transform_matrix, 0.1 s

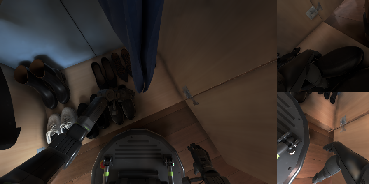R 113 -288 171, -34 -13 -93, 94 1 -34, 96, tips 15 -12 123, 21 104 125, 4 106 125, -13 106 122, -28 102 104. L 461 84 38, -2 7 -100, -33 94 7, 82, tips 15 2 124, 21 -96 125, 4 -96 125, -13 -97 121, -28 -97 106. Base. Head 0 46. Camera 311 -1 872, 23 0 -97, 0 -100 0
right matrix: -0.053 0.940 -0.337 0.113 0.992 0.010 -0.128 -0.288 -0.117 -0.341 -0.933 0.171; gripper: 0.096; thumb: 0.015 -0.012 0.123; index: 0.021 0.104 0.125; middle: 0.004 0.106 0.125; ring: -0.013 0.106 0.122; little: -0.028 0.102 0.104
left matrix: -0.944 -0.328 -0.024 0.461 -0.329 0.942 0.065 0.084 0.001 0.069 -0.998 0.038; gripper: 0.082; thumb: 0.015 0.002 0.124; index: 0.021 -0.096 0.125; middle: 0.004 -0.096 0.125; ring: -0.013 -0.097 0.121; little: -0.028 -0.097 0.106
base: 0.000 0.000 0.000
head: -0.002 0.804

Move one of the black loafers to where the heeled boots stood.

right matrix: -0.053 0.940 -0.337 0.113 0.992 0.009 -0.129 -0.288 -0.118 -0.341 -0.932 0.171; thumb: 0.016 -0.012 0.123; index: 0.021 0.105 0.125; little: -0.028 0.104 0.102
left matrix: -0.944 -0.329 -0.024 0.461 -0.330 0.942 0.066 0.085 0.001 0.070 -0.998 0.038; gripper: 0.079; thumb: 0.015 -0.001 0.124; index: 0.021 -0.093 0.125; middle: 0.004 -0.093 0.125; ring: -0.013 -0.094 0.121; little: -0.028 -0.095 0.107
